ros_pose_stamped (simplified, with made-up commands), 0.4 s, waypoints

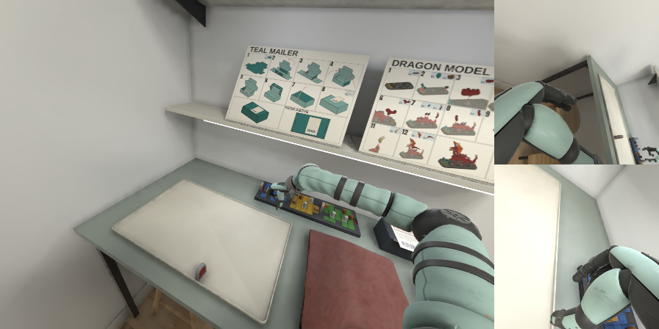R 531 -443 87, -2 9 -100, 100 7 -1, 29, tips 13 11 105, 13 68 106, 5 36 62. L 164 295 115, 35 -92 15, -85 -24 47, 81, tips 13 10 103, 18 -89 104, 3 -90 105. Base. Head -33 18. Camera 194 -51 525, 71 -51 -49, -52 -84 12
right_pose: {position: {x: 0.5308, y: -0.4430, z: 0.0868}, orientation: {x: -0.683, y: -0.729, z: -0.025, w: 0.037}}
right_gripper: {position: 0.0288}
right_thumb: {thumb_x: 0.0127, thumb_y: 0.0107, thumb_z: 0.1047}
right_index: {index_x: 0.0131, index_y: 0.0678, index_z: 0.1057}
right_middle: {middle_x: 0.0051, middle_y: 0.0364, middle_z: 0.0620}
left_pose: {position: {x: 0.1638, y: 0.2948, z: 0.1146}, orientation: {x: 0.610, y: -0.227, z: 0.500, w: 0.571}}
left_gripper: {position: 0.0806}
left_thumb: {thumb_x: 0.0127, thumb_y: 0.0103, thumb_z: 0.1033}
left_index: {index_x: 0.0178, index_y: -0.0890, index_z: 0.1043}
left_middle: {middle_x: 0.0034, middle_y: -0.0895, middle_z: 0.1053}
base: {forward: 0.0000, left: 0.0000, turn_left: 0.000}
head: {pan: -0.567, tilt: 0.318}

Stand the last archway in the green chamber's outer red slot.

right_pose: {position: {x: 0.5070, y: -0.3515, z: 0.0876}, orientation: {x: -0.454, y: -0.890, z: -0.014, w: 0.032}}
right_gripper: {position: 0.0292}
right_thumb: {thumb_x: 0.0126, thumb_y: 0.0109, thumb_z: 0.1047}
right_index: {index_x: 0.0132, index_y: 0.0677, index_z: 0.1057}
right_middle: {middle_x: 0.0056, middle_y: 0.0364, middle_z: 0.0620}
left_pose: {position: {x: 0.1638, y: 0.2946, z: 0.1148}, orientation: {x: 0.610, y: -0.227, z: 0.500, w: 0.572}}
base: {forward: -0.0001, left: -0.0001, turn_left: 0.000}
